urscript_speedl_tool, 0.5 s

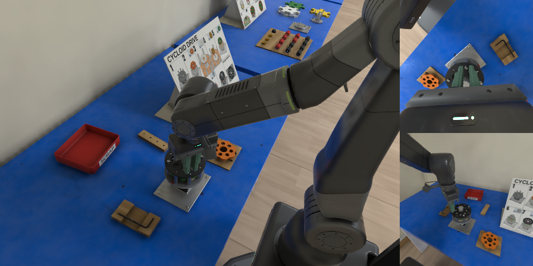R 28 585 478, 0 100 0, -89 0 -45, 13. Base. Camera 736, 6 69 72, 100 -9 0

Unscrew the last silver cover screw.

speedl(in_tool([-0.007, -0.013, -0.023, 0.00, 0.00, 1.97]), a=5)
rq_move(225)
set_base([0.000, 0.000, 0.000])
